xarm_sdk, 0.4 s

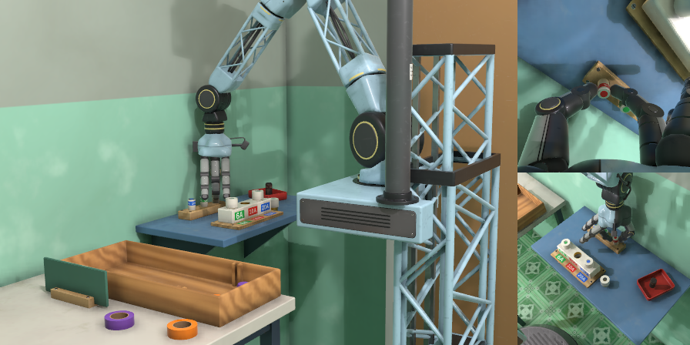R 635 -51 60, 1 0 -100, -62 78 0, 18, tips 0 -22 176, 30 123 158, 0 20 178, -30 123 158. Base. Camera -644 1536 444, 57 -81 -16, -82 -57 -2
arm.set_servo_cartesian([634.6, -50.9, 59.9, -179.8, 0.3, -141.7])
arm.set_gripper_position(101)
arm.move_thumb(0.0, -21.8, 175.7)
arm.move_index(30.3, 123.4, 158.1)
arm.move_middle(0.0, 19.6, 178.0)
arm.move_ring(-30.3, 123.1, 158.4)
base.move(0.0, 0.0, 0.0)

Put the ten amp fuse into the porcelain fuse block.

arm.set_servo_cartesian([625.3, -47.7, 107.3, -179.8, 0.3, -141.7])
arm.set_gripper_position(12)
arm.move_thumb(0.0, -12.6, 172.6)
arm.move_index(30.3, 110.3, 168.5)
arm.move_middle(0.0, 5.1, 172.4)
arm.move_ring(-30.3, 110.0, 168.5)
base.move(-0.2, 0.0, 0.0)
